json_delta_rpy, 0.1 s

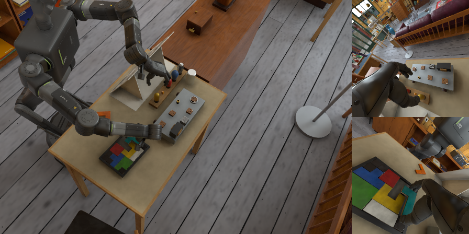R 496 -266 41, 0 0 -100, -92 38 0, 78, tips 15 2 125, 24 96 126, 6 96 125, -10 43 56, -22 42 51. L 553 -70 312, 0 0 -100, -94 -35 0, 61, tips 15 -9 124, 24 -85 125, 6 -85 126, -10 -41 66, -21 -39 59. Base. Camera 708 -929 1495, -2 51 -86, 97 22 10

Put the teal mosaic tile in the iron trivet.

{"right": {"grip": 0.66}, "left": {"position": {"x": 0.2, "y": 0.3, "z": -0.1}}}
